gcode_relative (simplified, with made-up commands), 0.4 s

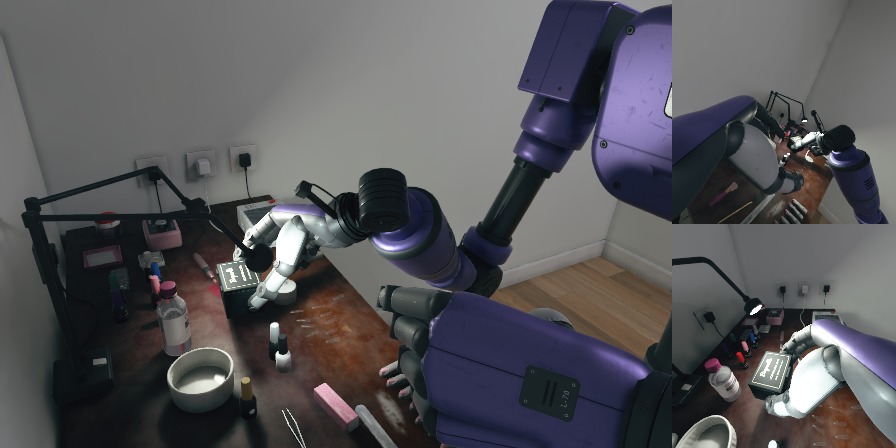R 726 -483 98, 61 -8 -78, -13 -99 1, 96, tips 26 21 218, 41 143 220, 11 143 219, -17 72 99, -38 72 90. L 611 -59 284, -28 -84 -46, -86 43 -26, 65, tips 26 -19 218, 27 -144 219, 11 -76 130, -17 -70 116, -37 -68 104. Camera 938 293 644, -41 -79 -46, -89 45 2

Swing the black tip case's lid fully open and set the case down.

T1 G91 G1 X-16.3 Y-3.7 Z12.8 A0.1 B-0.2 C14.8 S80.6
T1 M100 (ring) -0.1 1.6 -0.9
T2 G91 G1 X-15.0 Y-43.9 Z-11.0 A7.2 B-6.4 C-4.5 S64.7
